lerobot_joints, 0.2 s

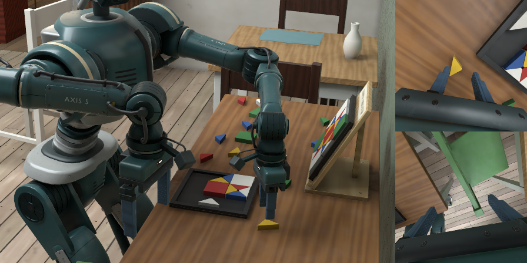R joints -14 112 16 105 110 -85 20, 386 -429 220, 0 0 -100, 0 -100 0, 110. L joints 82 4 -94 73 -96 83 -77, 485 -38 46, 1 0 -100, -56 83 0, 47. Torso joints 361. Base. Camera 857 -1276 818, -37 83 -41, 91 42 2
{"right_j1.pos": -14.3, "right_j2.pos": 111.7, "right_j3.pos": 15.9, "right_j4.pos": 105.5, "right_j5.pos": 110.4, "right_j6.pos": -85.0, "right_j7.pos": 20.3, "right_grip.pos": 100, "left_j1.pos": 82.3, "left_j2.pos": 4.3, "left_j3.pos": -94.3, "left_j4.pos": 72.5, "left_j5.pos": -96.4, "left_j6.pos": 82.9, "left_j7.pos": -77.2, "left_grip.pos": 42, "t1.pos": 360.7, "forward.pos": 0.0, "left.pos": 0.0, "turn_left.pos": 0.0}

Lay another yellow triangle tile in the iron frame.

{"right_j1.pos": -14.3, "right_j2.pos": 111.7, "right_j3.pos": 15.9, "right_j4.pos": 105.5, "right_j5.pos": 110.4, "right_j6.pos": -85.0, "right_j7.pos": 20.3, "right_grip.pos": 100, "left_j1.pos": 81.4, "left_j2.pos": 2.8, "left_j3.pos": -94.7, "left_j4.pos": 69.6, "left_j5.pos": -96.8, "left_j6.pos": 82.1, "left_j7.pos": -78.6, "left_grip.pos": 36, "t1.pos": 360.7, "forward.pos": 0.0, "left.pos": 0.1, "turn_left.pos": 0.0}
